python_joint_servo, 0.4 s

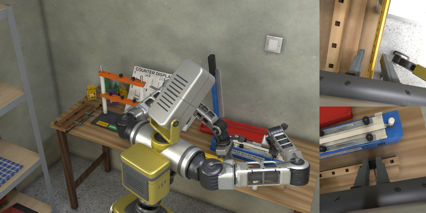R joints 100 54 -107 100 -103 54 36, 555 -242 160, 48 13 -86, 27 -96 0, 15. L joints 101 5 -115 94 -85 46 13, 407 -99 97, 9 -33 -94, -96 -27 0, 35. Torso joints 367. Base. Camera -814 -748 1294, 62 56 -54, 67 -74 0
right.servo_j([1.750, 0.951, -1.875, 1.743, -1.797, 0.950, 0.622])
right.gripper.move(0.015)
left.servo_j([1.759, 0.088, -2.004, 1.644, -1.479, 0.806, 0.224])
left.gripper.move(0.035)
torso.move(0.367)
base.move(0.000, 0.000, 0.000)

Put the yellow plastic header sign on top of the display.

right.gripper.move(0.001)
left.servo_j([1.757, 0.087, -2.005, 1.644, -1.481, 0.805, 0.225])
left.gripper.move(0.000)
